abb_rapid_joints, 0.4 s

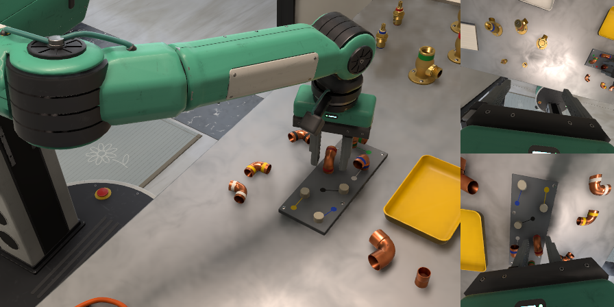R joints 92 4 -104 68 -83 78 140, 654 60 30, -1 1 -100, -97 -24 0, 33. L joints 117 56 -104 92 105 -97 36, 603 374 245, 0 0 -100, 0 -100 0, 110. Torso joints 591. Camera 904 -583 688, -41 60 -69, 85 52 -5
T_ROB_R: MoveAbsJ [92.3,4.0,-103.6,68.4,-82.6,78.1,139.5], vmax, fine, tool0;
T_ROB_R: g_MoveTo 33.2;
T_ROB_L: MoveAbsJ [116.5,55.7,-104.3,92.2,104.9,-97.2,35.6], vmax, fine, tool0;
T_ROB_L: g_MoveTo 110.0;
Set_torso [591.1];

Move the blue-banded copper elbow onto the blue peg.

T_ROB_R: MoveAbsJ [95.1,3.9,-101.9,67.7,-80.6,81.0,140.8], vmax, fine, tool0;
